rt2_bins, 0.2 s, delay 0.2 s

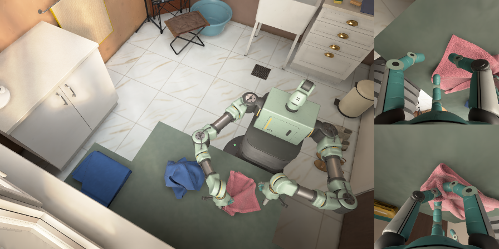R 586 -105 846, 0 29 -96, -100 0 0, 14, tips 0 5 143, 15 11 144, -16 13 144. L 444 75 888, 0 0 -100, 100 0 0, 56, tips 0 36 147, 31 -18 147, -31 -18 147. Base. Camera 903 -171 2183, -44 -23 -87, -47 88 0

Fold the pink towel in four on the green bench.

0 128 128 128 128 128 128 218 128 128 128 128 128 128 128 128 128 127 118 128 128 128 132 170 128 124 127 124 130 127 132 130 127 128 128 128
